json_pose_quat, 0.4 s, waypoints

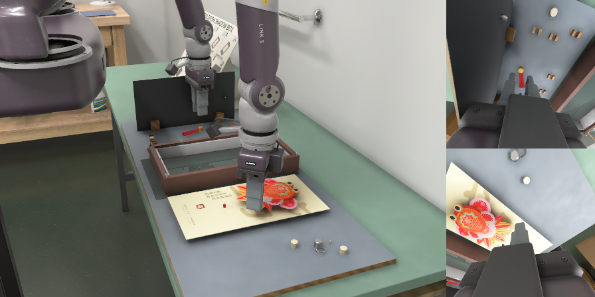R 385 -183 74, -2 0 -100, -60 -80 1, 0. L 426 315 79, 0 0 -100, 11 -99 0, 24. Base. Camera 100 -819 524, 30 85 -44, 94 -33 0
{"right": {"position": [0.385, -0.183, 0.074], "rotation": [0.001, 0.949, -0.315, -0.008], "gripper": 0.000}, "left": {"position": [0.426, 0.315, 0.079], "rotation": [0.000, -0.998, -0.056, -0.001], "gripper": 0.024}, "base": [0.000, 0.000, 0.000]}

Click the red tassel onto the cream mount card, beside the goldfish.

{"left": {"position": [0.426, 0.312, 0.027], "rotation": [0.060, -0.992, -0.111, 0.005], "gripper": 0.022}}
